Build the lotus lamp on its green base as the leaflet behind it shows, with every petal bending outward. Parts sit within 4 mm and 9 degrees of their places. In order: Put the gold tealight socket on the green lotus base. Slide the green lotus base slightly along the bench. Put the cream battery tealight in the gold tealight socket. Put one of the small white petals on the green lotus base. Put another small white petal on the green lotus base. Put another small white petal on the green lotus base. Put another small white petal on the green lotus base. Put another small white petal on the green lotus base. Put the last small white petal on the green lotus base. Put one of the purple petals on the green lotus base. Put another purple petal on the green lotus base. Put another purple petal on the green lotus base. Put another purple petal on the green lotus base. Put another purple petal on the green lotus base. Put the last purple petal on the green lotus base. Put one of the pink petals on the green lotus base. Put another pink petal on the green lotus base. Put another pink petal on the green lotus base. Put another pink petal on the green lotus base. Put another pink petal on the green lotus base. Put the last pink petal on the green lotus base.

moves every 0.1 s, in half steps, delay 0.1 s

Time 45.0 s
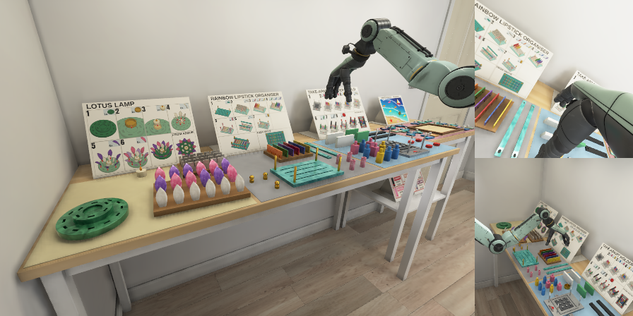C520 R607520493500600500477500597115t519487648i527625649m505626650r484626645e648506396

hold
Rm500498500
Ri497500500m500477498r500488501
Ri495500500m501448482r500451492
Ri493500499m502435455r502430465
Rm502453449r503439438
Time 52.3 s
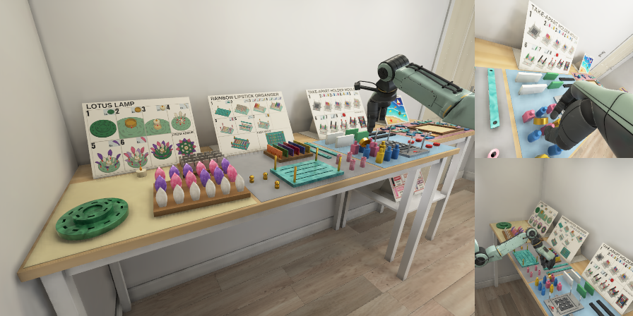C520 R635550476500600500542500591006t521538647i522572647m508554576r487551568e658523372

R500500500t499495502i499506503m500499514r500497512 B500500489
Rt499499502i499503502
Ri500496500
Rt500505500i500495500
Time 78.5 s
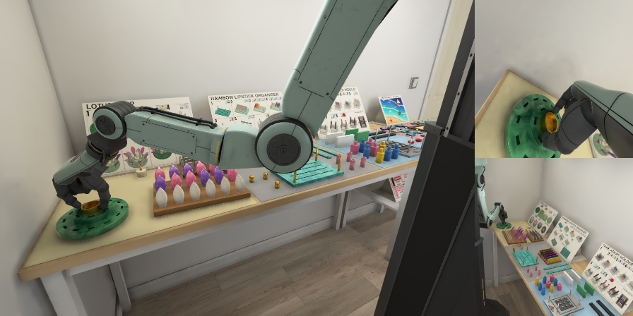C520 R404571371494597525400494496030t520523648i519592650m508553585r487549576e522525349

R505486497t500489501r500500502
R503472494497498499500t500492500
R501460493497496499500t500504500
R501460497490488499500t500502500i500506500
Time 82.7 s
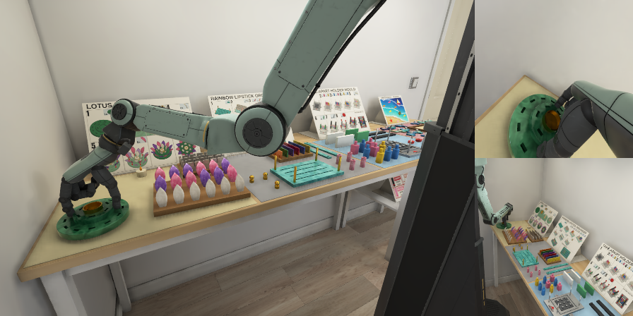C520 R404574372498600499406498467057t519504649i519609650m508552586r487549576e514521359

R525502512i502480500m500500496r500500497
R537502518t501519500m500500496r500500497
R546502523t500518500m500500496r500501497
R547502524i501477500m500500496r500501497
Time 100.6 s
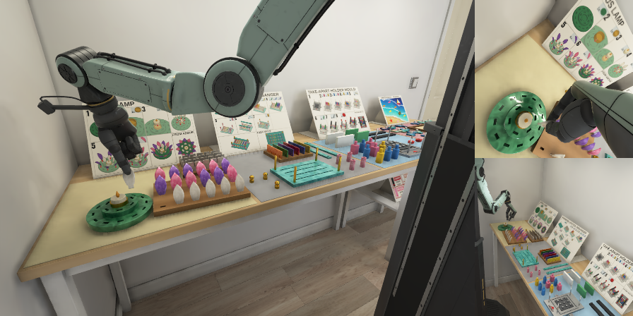C520 R419554388533591474474535590000t520545649i523563650m508553577r487549569e496498358

R458526507503496505500
R481528503
R496522500m500501499r500502499
hold
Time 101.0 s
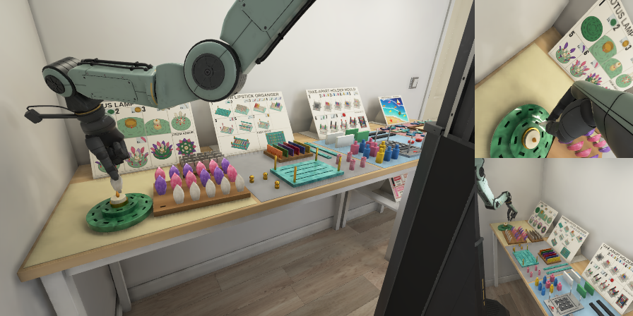C520 R413559389532592475472534590000t520545649i523563650m508554576r486551568e492494359

R500502500
hold
hold
R501504502
R499508503497498499500
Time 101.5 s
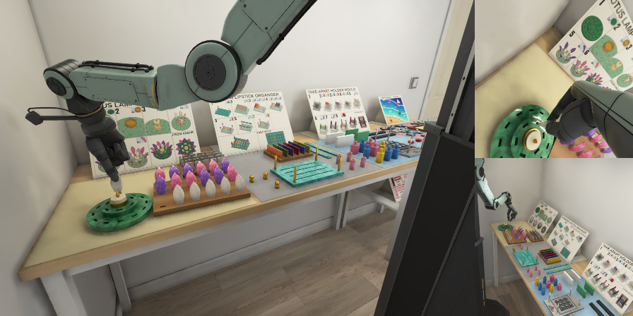C520 R413560389531592476472533590000t520545649i523563650m508554575r486552567e492494358

R499508503
R499508503497500499500
R499510503
R498510501
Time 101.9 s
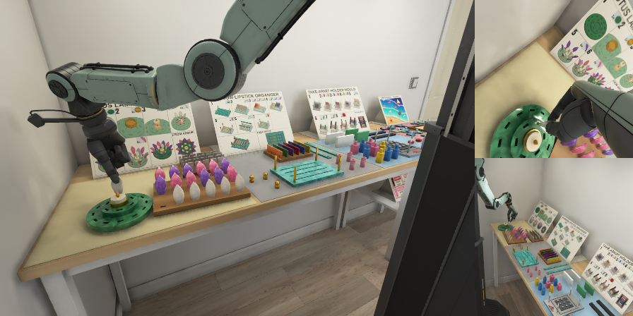C520 R413562389532591474472535589000t520545649i523563650m508554575r486552567e491493359

R500508500t503511497i501491497
R502508499
R502510499
R500510500
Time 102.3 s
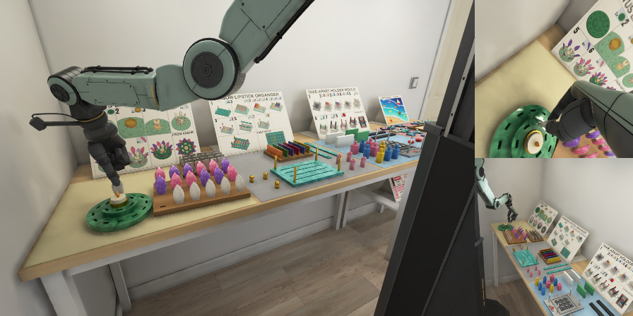C520 R413564389532591474472535589000t520545649i523563651m508554575r486552567e491493359

R500506500
R500502500
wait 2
Rt502506498i501495498
Rt500501500i500499500
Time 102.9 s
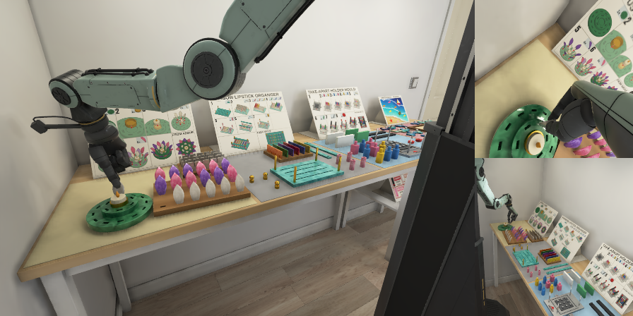C520 R413565389532591474472535589000t520545649i523564651m508554575r486552567e491493359

Rt500499500i500501500
hold
Rt500499500i500501500
Rt500500499i499504500
Rt501497499i499511501
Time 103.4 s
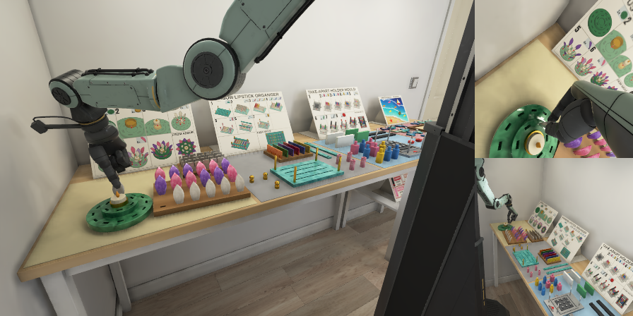C520 R413565389532591474472535589000t520542649i523562650m508554575r486552567e491493359

Rt501494499i498518500m500499506r500498505
Rt500494500i497520499m500497509r500496508
Rt499498500i499507498m500499510r500497509
Rt499502500i500498499m500501505r500499507
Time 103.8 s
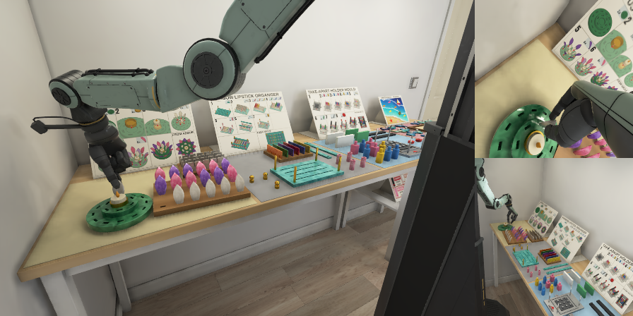C520 R413565389532591474472535589010t520537648i521579650m508552582r486549573e491493359

Ri501493500m500501504r500500505
hold
Ri500498500
Rm500500502
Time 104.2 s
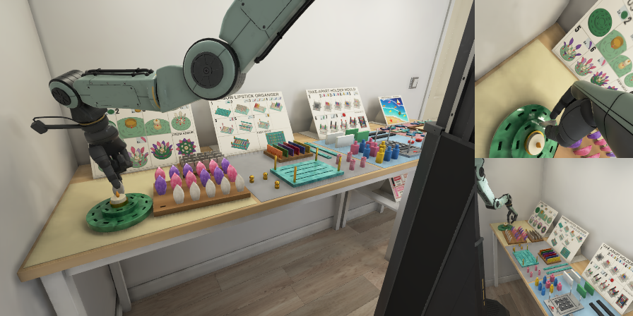C520 R413565389532591474472535589005t519539648i521573650m508553588r486548579e491493359

hold
R498494501
R494482506
R491470509
R494464510
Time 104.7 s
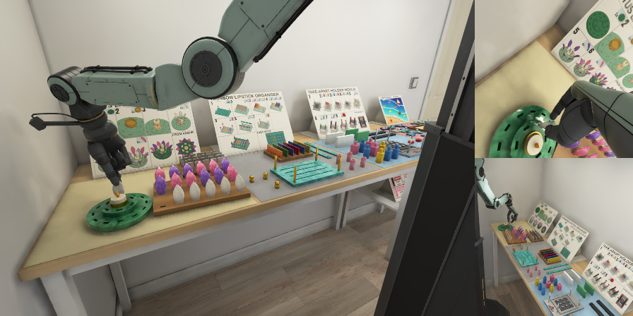C520 R412561390531591474471535589005t519539648i521573650m508553589r486548579e490492360

R514464508499502498500
R541470505498504496500
R571480500497506495500
R592488498497506495500
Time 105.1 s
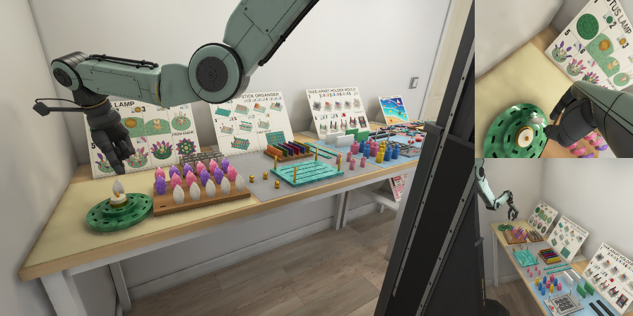C520 R420554391532591472475537590005t519539648i521573650m508553589r486548579e496498360

R605496496497508495500
R613506493498508496500
R613516493501508497500
R594528492502506499500
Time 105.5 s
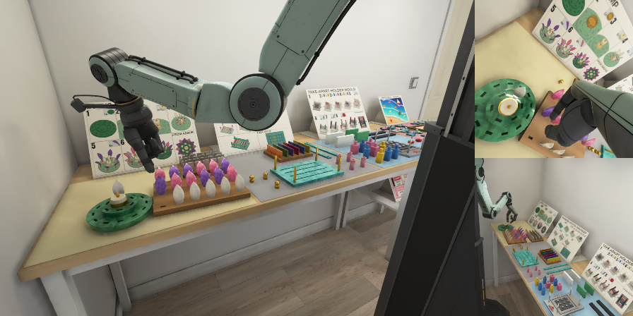C520 R444555390531590470480537591005t519539648i521573650m508553589r486548579e517510356

R570534494504504503500
R544532492
R523528492500500500500
R509516495
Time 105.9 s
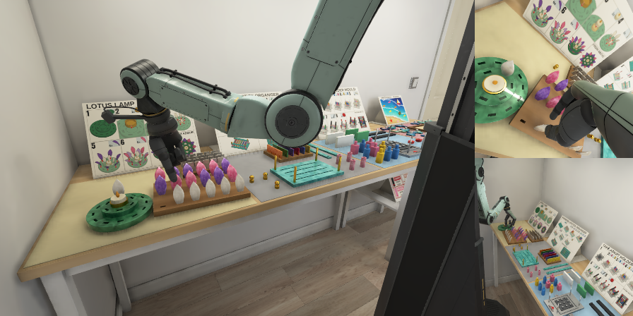C520 R455562388528591471481535592005t519539648i521573650m508553589r486548579e528515353

hold
hold
R503512496
R507524492
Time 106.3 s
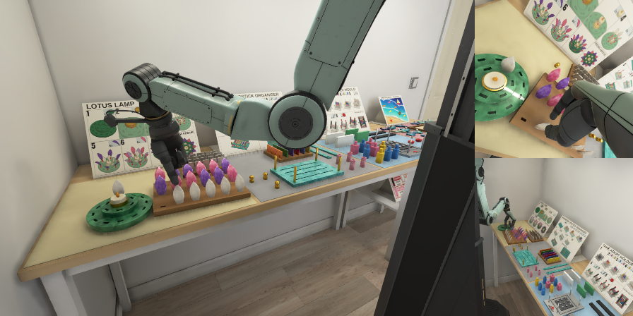C520 R455564388529591471481535592005t519539648i521573650m508553589r486548579e529515353

R510528490
R509526491i500499500
R506516494t500504500i500495500
hold
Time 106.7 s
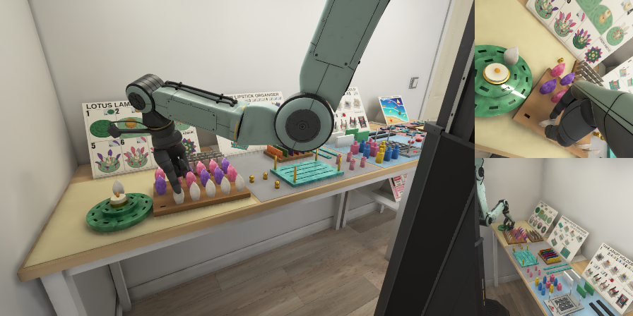C520 R457569386529591471481535592004t519540648i521572650m508553589r486548579e532516352

Ri501495500
Rt500503500i501495500
Rt500503500i501495500
Rt500503500i500495500
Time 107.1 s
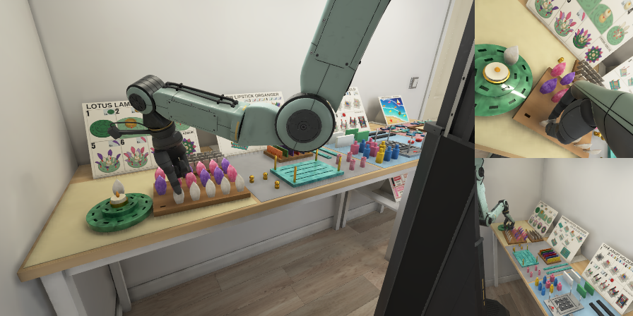C520 R457569386529591471481535592000t520544648i522566651m508553589r486548579e532516352

Rt500499500i500498500
Rt500503499i500496498
Rt501507498i502492497m500500497r500500497
R500498500t501512497i501493497m500500496
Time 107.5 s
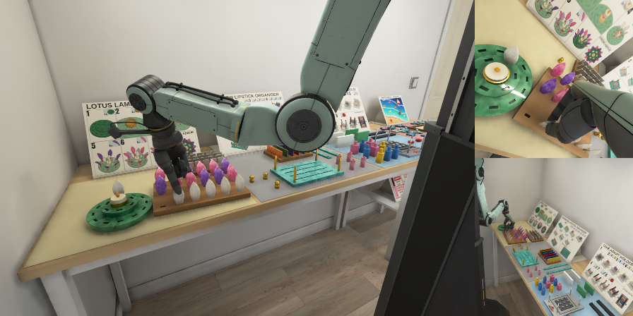C520 R457569386529591471481535592000t519542649i523561650m508553589r486548579e532516352

R500486500t501512496r500500496
R497472499i500496498m500500496r500500497
R492460498499496498500t502511497i501496498m500500496r500500497
R482450496499490498500i501496498m500500496r500501497
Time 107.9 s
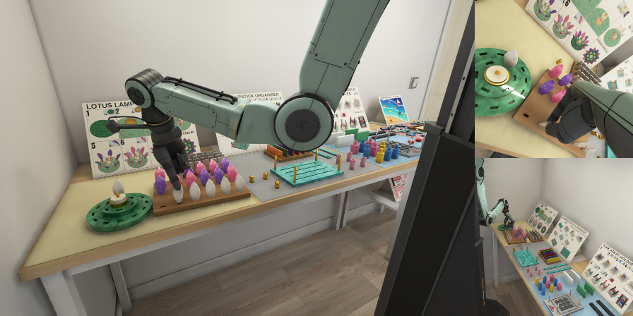C520 R456563386529591471480535591000t519543649i523560650m508553583r486549574e530516352

R457444492498476496500i501496498m500500496r500501497
R429442486498458496500
R407448484502444499500i500496498m500500497r500501497
R395460482501436502500m500500497r500501497
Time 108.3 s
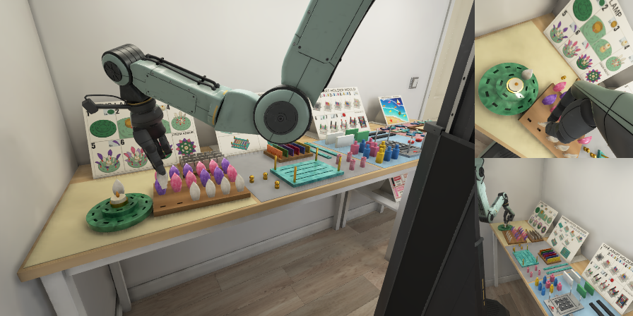C520 R442551384538591481455536582000t519543649i523560650m508553579r486550571e518511353

R389474481499432503500
R389488481500430504500i501496498m500501498r500501498
R396510481501432506500
R408528482499438507500
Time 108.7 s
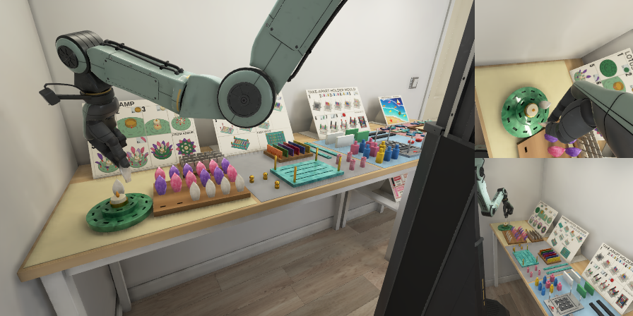C520 R418548381541591503419535547000t519543649i523560650m508554576r486551568e503503354

R432542484498450505500
R458546489499464503500
R480542493499480503500
R492534498498492505500
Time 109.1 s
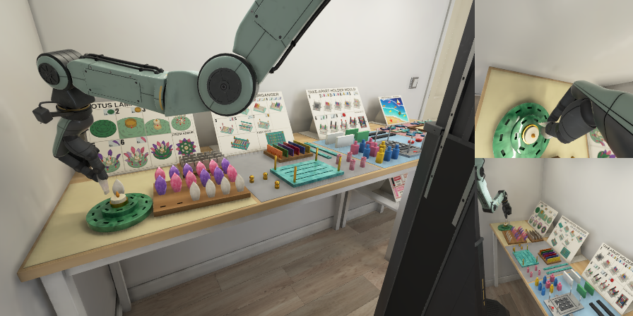C520 R406557379539591515409535522000t519543649i523560650m508554576r486551568e497499354

R500520500
hold
hold
R500502500500500500500
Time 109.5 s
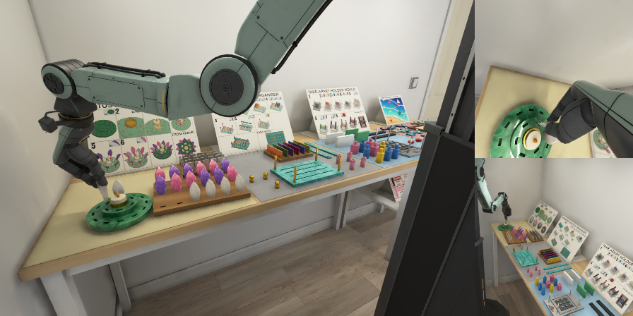C520 R406559379537592514408533521000t519543649i523560650m508554576r486551568e498500354

R498504501500502496500
R496506500502504492500
R494508501502504492500
R494508501502504492500
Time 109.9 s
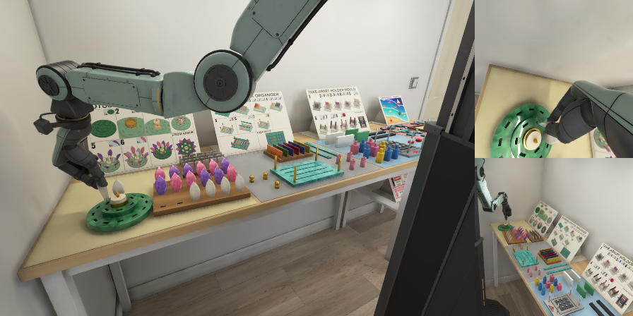C520 R406561379541590514410538523000t519543649i523560650m508554576r486551568e495497354

R494506501501504490500
R496506500501504493500
R497508499501504497500t502512496i500497498
R500510500
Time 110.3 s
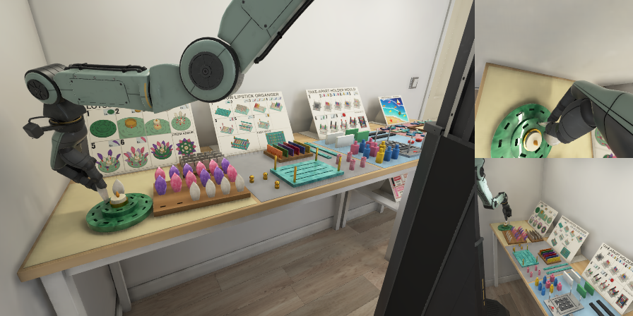C520 R405563379547587514413542526000t519543649i523561650m508554576r486551568e490493354

R500508500
R502510499
R502512499
R500510500
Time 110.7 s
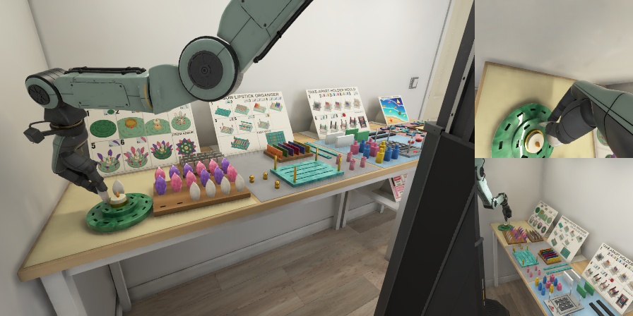C520 R405565379547587514413542527000t519543649i523561650m508554576r486551568e490493354

hold
R500500500
hold
hold
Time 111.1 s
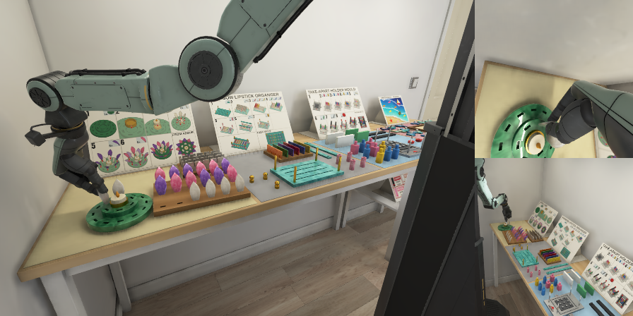C520 R405565379547587514413542527000t519543649i523561650m508554576r486551568e490493354

Rt501506498i500499499
Rt499500500i500501500
Rt500499500
hold
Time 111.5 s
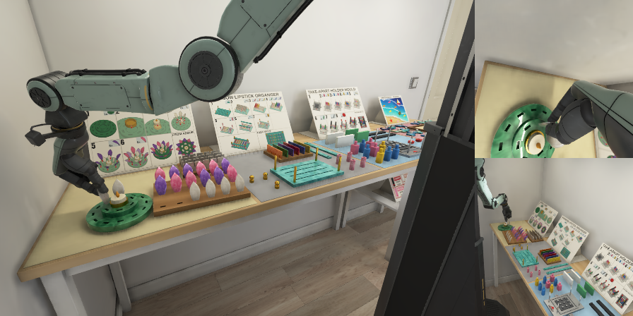C520 R405565379547587514413542527000t519541649i523560650m508554576r486551568e490493354

Rt501500500i500503501
Ri499504501
Rt500497499i498508502m500500501r500500501
Rt500493499i497518502m500499506r500498505
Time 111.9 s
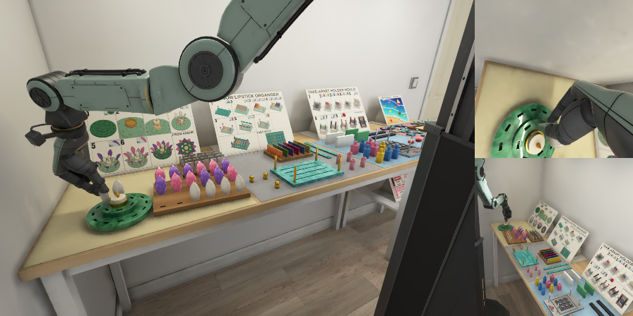C520 R405565379547587514413542527000t519539649i522561650m508554576r486551568e490493354

Ri498518500m500498509r500497508
Rt501497500i499510499m500498509r500497508
Rt500501501i500501498m500500507r500499506
R500500500t500503500i500498499m500500503r500500504
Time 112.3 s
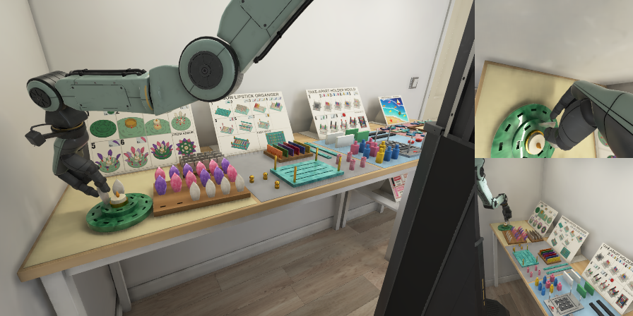C520 R405565379547587514413542527011t519534648i521575650m508552586r486548577e490493354

Rt500504500m500500503
hold
R497492499t500503500r500500501
R495478496t500502500
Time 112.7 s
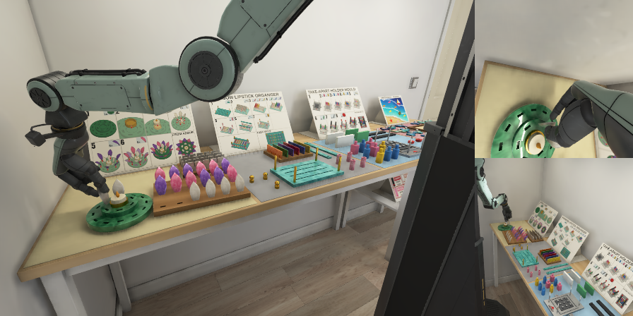C520 R405565379547587514413542527006t520538648i521573650m508552589r486548579e490493354

R494464494500502500500t500502500
R496456497500506500500
R512456509501516502500
R538460525500528504500
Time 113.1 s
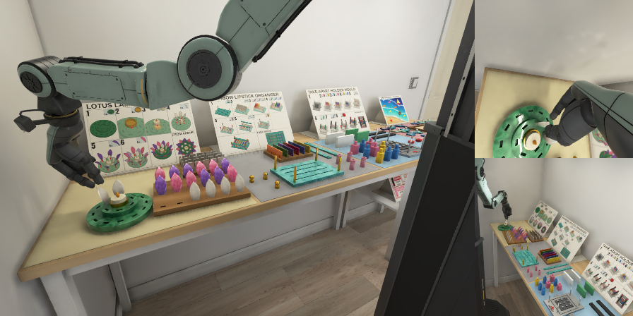C520 R405556379546588511415541532004t520540648i521573650m508552589r486548580e491494354

R567472534499536503500
R592486539501542502500
R608496539501544502500
R616502537500544500500
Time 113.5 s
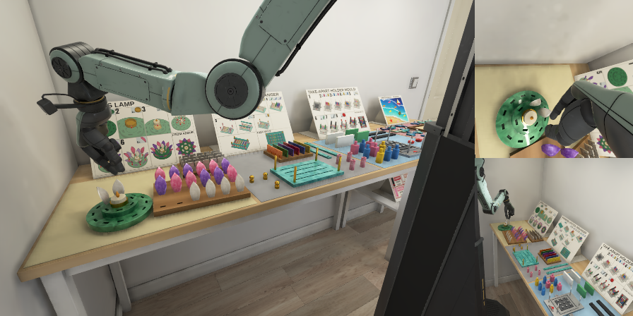C520 R424552386544590497426537557004t520540648i521573650m508552589r486548580e505504356

R620506537500542500500
R625510537500542500500
R624512535501542497500
R623516533501540497500
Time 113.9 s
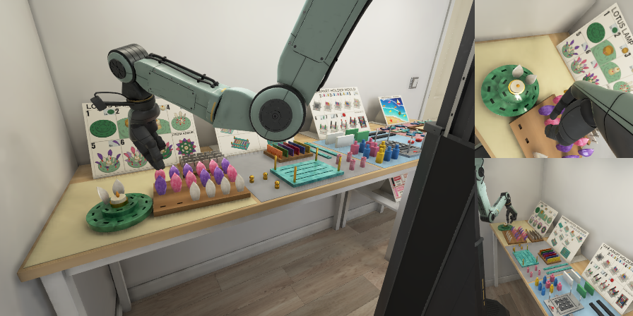C520 R450553393539591484448536577004t520540648i521573650m508552589r486548580e525514355

R623518533502540499500
R624520531502538499500
R614522525501534497500
R592524518501528497500
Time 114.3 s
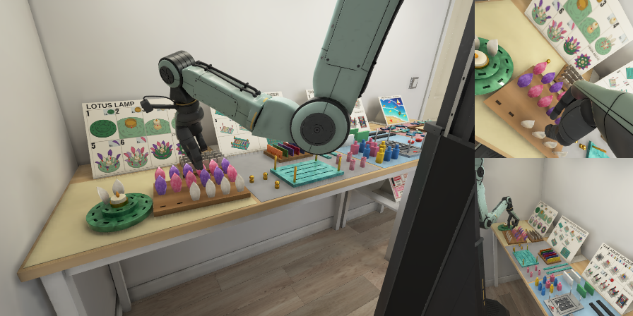C520 R476557399531591474471535589004t520540648i521573650m508552589r486548580e544519351

R568524513501520497500
R545526503501512497500
R524522498502506499500
R511512499
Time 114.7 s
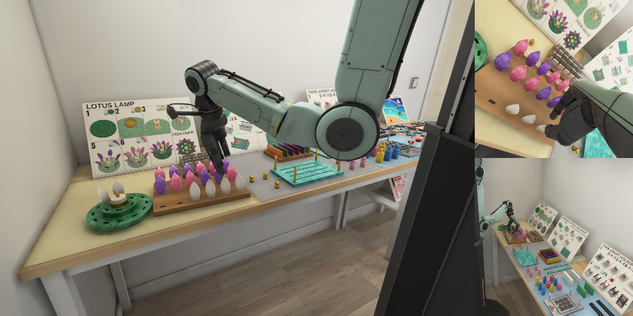C520 R487562400529591471481535592004t520540648i521573650m508552589r486548580e552520347

hold
hold
hold
R504514495
R509526491
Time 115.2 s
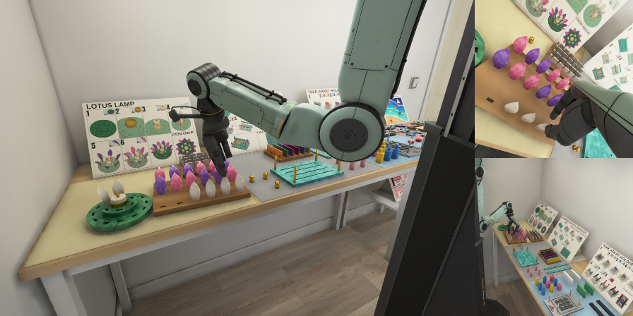C520 R488564400529591471481535592004t520540648i521573650m508552589r486548580e553520347

R510528490
R508524493t500501500i500499500
R504514495t500504500i501495500
hold
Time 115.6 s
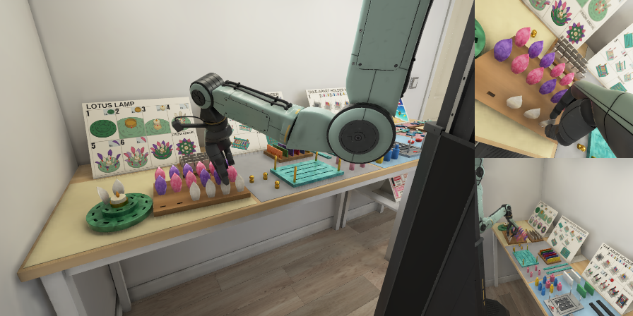C520 R489569398529591471481535592002t520541649i521572650m508552589r486548580e556520345

R500500500t500504500i501495500
Rt499504500i500495500
Ri500495500
Rt500504500i501495500
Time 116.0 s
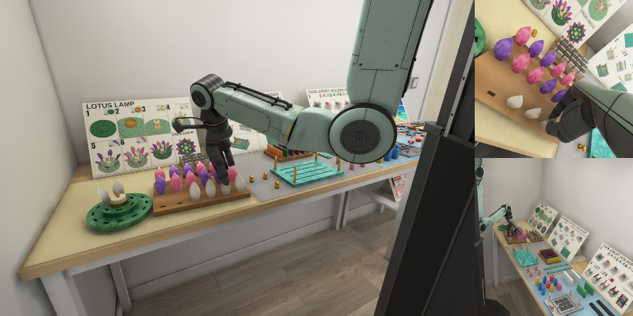C520 R489569398529591471481535592000t519545649i522566651m508552589r486548580e556520345

Rt501502499i501497499
Rt501506498i501494498m500501498r500501498
Rt501510496i501491496m500499496r500500496
R500498500m500500496
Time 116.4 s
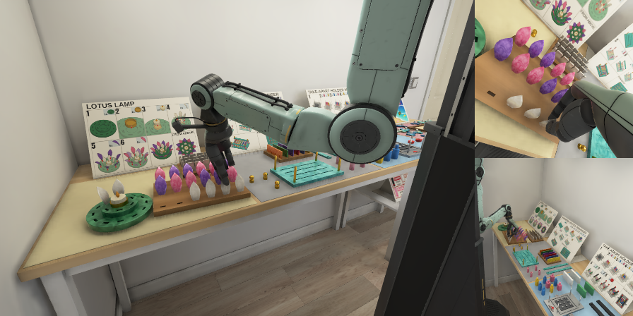C520 R489569398529591471481535592000t520546648i522565650m508552588r486549578e556520345

R500484500t501510497i502490496m500500496r500500496
R497470499500498500500m500500496r500500497
R489458492497490499500m500500496r500500497
R475452484497478499500i501490497m500500496r500501497
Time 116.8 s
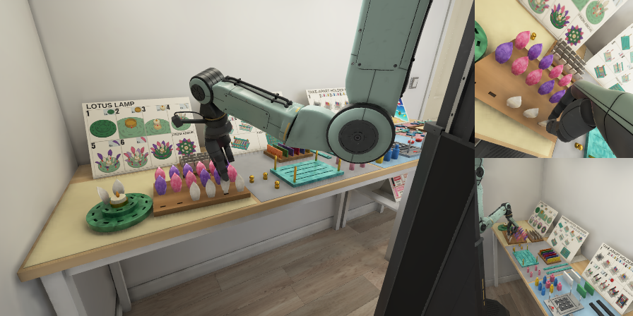C520 R488563397530591472478535591000t519547648i523565650m508552582r486548573e554520346

R448450471499458498500
R422452458499438498500m500500496r500501497
R405458451499424498500
R398466451498418501500m500501497r500501497
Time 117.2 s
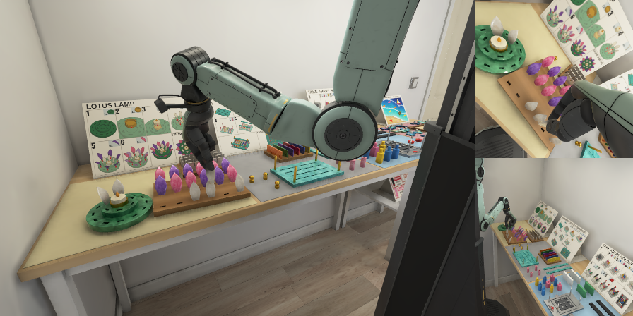C520 R473552390540591488442536573000t519546648i522564650m508552578r486550570e546519349

R395472453499416503500
R393480454499416503500
R393486454497418504500t502510497m500501499r500501499
R395494453497418504500
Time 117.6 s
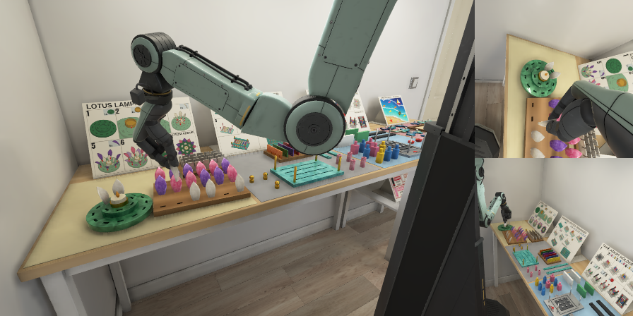C520 R449547380539591515409536523000t519546648i522564650m508553576r486551568e532516350

R396502454497416504500
R396508456497416504500
R401518460496418505500
R408528466496422505500
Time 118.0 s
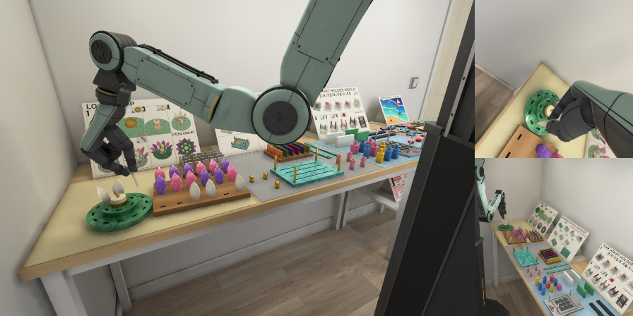C520 R425549371522591534414535463000t519546648i522564650m508554576r486551568e517511352

R428536476497436504500
R448540485499452503500
R468538492499468503500
R485532497497484504500
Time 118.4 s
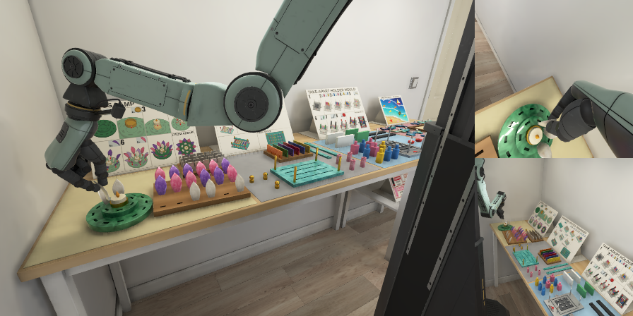C520 R412557368508591540435535433000t519546648i522564650m508554576r486551568e508506353

R496518500496494502500
R501506502498498501500
hold
hold
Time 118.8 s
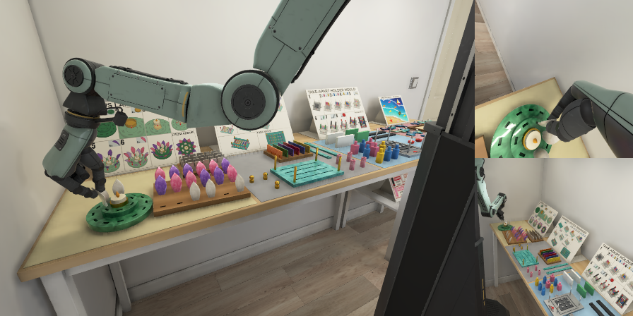C520 R412559368506592539436534430000t519546648i522564650m508554576r486551568e508506353

R500502500
R500504500501502502500
R500506500501504502500
R500508500501504502500
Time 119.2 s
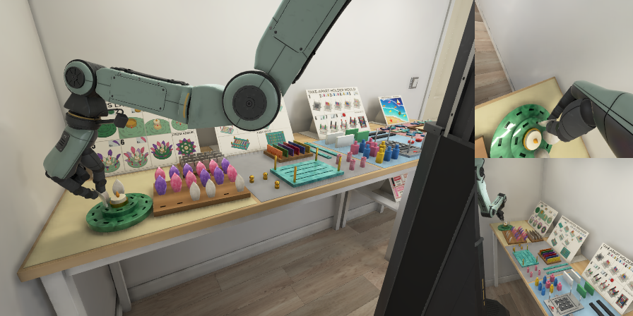C520 R412560368505592539435533432000t519546648i522564650m508554576r486551568e508506353

R502508499502502504500
R502510499
R500510500
R500510500
